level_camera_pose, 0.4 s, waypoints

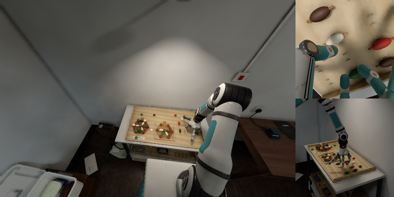R 414 875 457, 0 100 0, 100 0 4, 48, tips 0 -32 147, 112 -36 130, 18 26 147, -19 26 146, -113 -37 129. Base. Camera 954, 0 71 70, 100 0 0
R604719364500600500600500504048t500500500i500500500m500500500r500500500l500500500 B500500500

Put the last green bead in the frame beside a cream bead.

R623723361500600500599500489048
